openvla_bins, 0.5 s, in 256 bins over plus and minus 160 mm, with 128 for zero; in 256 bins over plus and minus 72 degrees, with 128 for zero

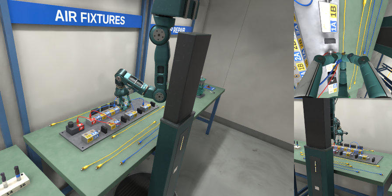R -150 69 1235, 16 95 27, 44 18 -88, 4, tips 0 -13 152, 4 2 147, -13 7 152. Base. Camera 730, 12 -90 -41

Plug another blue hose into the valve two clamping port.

140 166 167 142 117 108 0 128 128 128 128 128 128 128 128 128 128 128 128
